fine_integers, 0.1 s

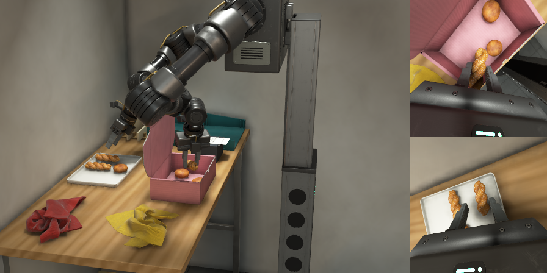R 627 -67 82, 53 5 -85, -9 -99 -11, 48. L 248 170 121, 13 -24 -96, -87 -49 0, 31. Base. Camera -165 1893 828, 19 -93 -33, -98 -20 0
62714,-6677,8226,-29348,1741,-8341,4838,24843,16976,12148,25701,-15133,3572,3072,0,0,0

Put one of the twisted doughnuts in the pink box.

63024,-6695,6702,-29348,1839,-8583,4838,24877,16886,10137,25626,-15240,3563,2964,1,0,-2
